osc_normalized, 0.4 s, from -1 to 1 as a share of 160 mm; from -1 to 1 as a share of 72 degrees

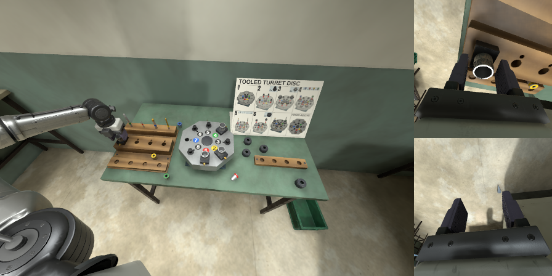R 322 -411 263, 0 0 -100, 62 -79 0, 61. L 255 649 84, -1 0 -100, 67 -74 0, 47. Base. Head 40 54. Camera 216 47 632, 46 38 -80, 64 -77 0

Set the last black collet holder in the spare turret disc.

[0.000, 0.000, 0.000, 0.000, 0.000, 0.000, -0.29, 0.000, 0.000, -0.044, 0.000, 0.000, 0.000, 0.84, 0.000, 0.000, 0.000, 0.000, 0.000]
